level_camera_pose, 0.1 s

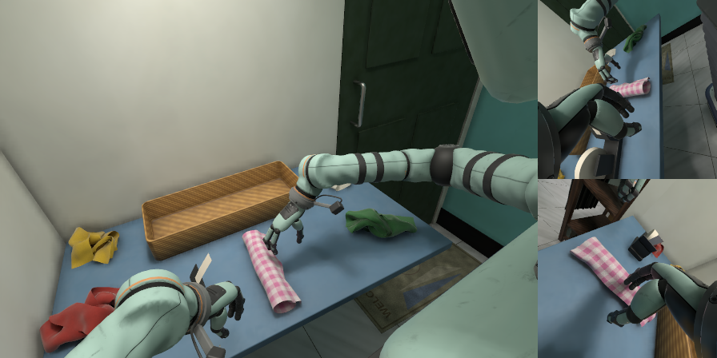R 1 526 487, 0 100 0, -92 0 -40, 55, tips 12 5 105, 18 73 105, 3 73 105. L -106 472 265, 0 100 -1, -43 0 -90, 20, tips 13 -23 104, 18 -56 105, 3 -55 105. Base. Camera 1370, -5 56 83, 100 8 0
R500631372500600500408500460055t500500500i500500500m500500500 L473618316500600499457500410020t500500500i500500500m500500500 B500500500

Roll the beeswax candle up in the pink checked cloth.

R499633371500600500408500461055
